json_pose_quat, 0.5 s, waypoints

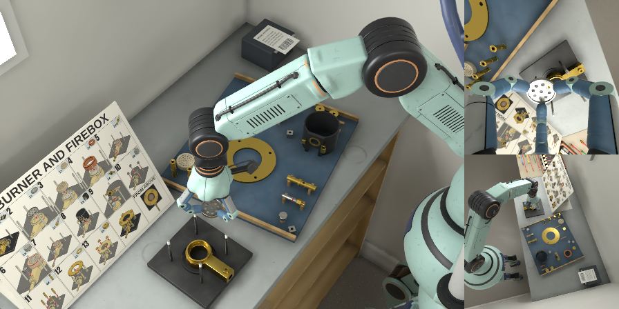R 432 361 142, 1 -1 -100, -42 91 -1, 41, tips 0 -29 133, 24 14 133, -24 14 133. Base. Camera -48 901 1229, 39 -49 -78, -79 -61 0
{"arm": {"position": [0.432, 0.361, 0.142], "rotation": [0.004, -0.213, 0.977, -0.004], "gripper": 0.041, "thumb": [0.000, -0.029, 0.133], "index": [0.024, 0.014, 0.133], "middle": [-0.024, 0.014, 0.133]}, "base": [0.000, 0.000, 0.000]}

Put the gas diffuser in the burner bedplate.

{"arm": {"position": [0.431, 0.423, 0.089], "rotation": [0.004, -0.260, 0.966, -0.002], "gripper": 0.026, "thumb": [0.000, -0.021, 0.129], "index": [0.015, 0.008, 0.128], "middle": [-0.015, 0.008, 0.128]}, "base": [-0.001, 0.000, 0.000]}
